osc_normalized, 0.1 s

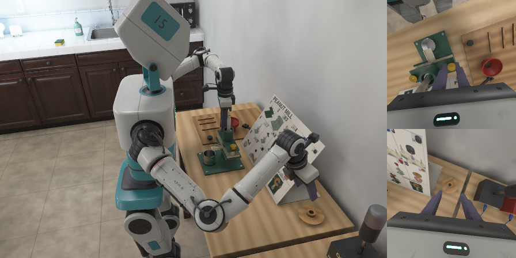R 573 -334 181, 39 16 -91, 36 -93 0, 60. L 365 128 148, -1 0 -100, 3 100 -1, 25. Base. Camera 170 -1033 924, 4 83 -56, 100 -7 -3

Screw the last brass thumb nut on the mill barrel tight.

[0.000, 0.000, 0.000, 0.000, 0.000, 0.000, 0.06, 0.000, 0.000, 0.000, 0.000, 0.000, 0.000, 0.35, 0.000, 0.000, 0.000]
